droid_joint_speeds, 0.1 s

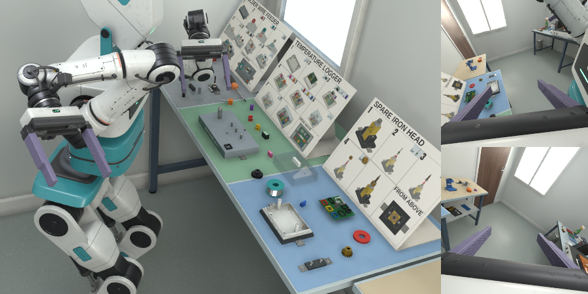R joints 133 -5 40 137 87 102 -122, 180 -544 403, 65 -62 -44, -53 -79 32, 128. L joints 52 41 -4 141 -81 88 11, 333 77 310, 33 -82 -46, -94 -34 -5, 128. Torso joints 277. Base. Camera 577 -1422 1172, -10 81 -58, 98 18 9

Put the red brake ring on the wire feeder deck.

[-0.01, -0.01, 0.00, 0.00, 0.00, 0.00, 0.00, 0.00, -0.01, 0.00, 0.01, 0.00, 0.00, 0.00, -0.01, 0.00, 0.000, -0.008, 0.002, 0.61]
